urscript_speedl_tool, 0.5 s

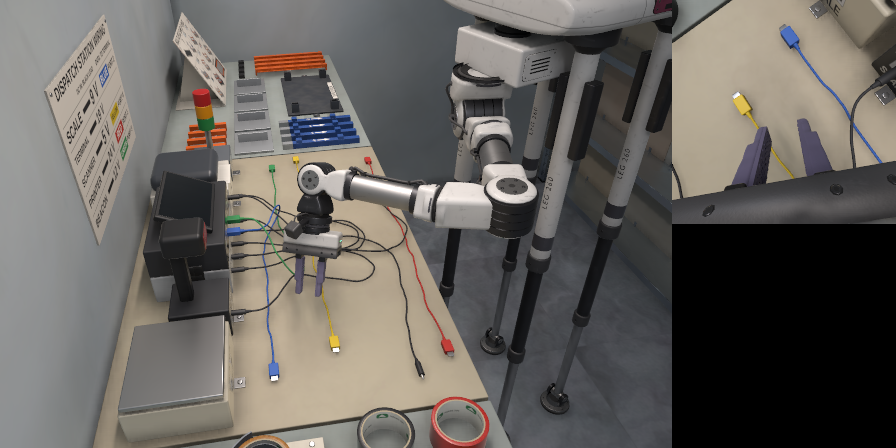R -73 738 828, -11 90 -43, -97 -1 23, 30. Base. Camera 1649, -1 57 82, 100 2 0

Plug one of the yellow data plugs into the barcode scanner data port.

speedl(in_tool([0.059, -0.112, 0.094, 0.29, -0.01, -0.56]), a=5)
rq_move(186)
set_base([0.000, 0.000, 0.000])
